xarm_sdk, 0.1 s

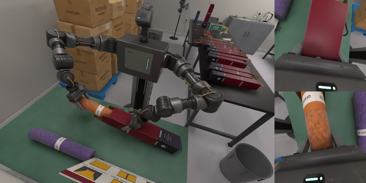R 540 -179 155, -4 40 -91, 100 7 -1, 68. L 520 101 107, 5 -66 -75, -100 -8 0, 85. Base. Camera 934 274 786, -70 -22 -68, -37 92 9
right.set_servo_cartesian([539.8, -178.7, 155.0, -179.3, -23.8, 93.5])
right.set_gripper_position(527)
left.set_servo_cartesian([520.3, 101.1, 107.2, -179.8, -41.1, -85.8])
left.set_gripper_position(654)
base.move(0.0, 0.0, 0.0)

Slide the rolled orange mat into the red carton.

right.set_servo_cartesian([534.7, -122.2, 144.2, -179.3, -24.9, 93.9])
right.set_gripper_position(451)
left.set_servo_cartesian([519.9, 101.2, 107.5, -179.8, -41.0, -85.8])
left.set_gripper_position(578)
base.move(0.1, 0.0, 0.0)
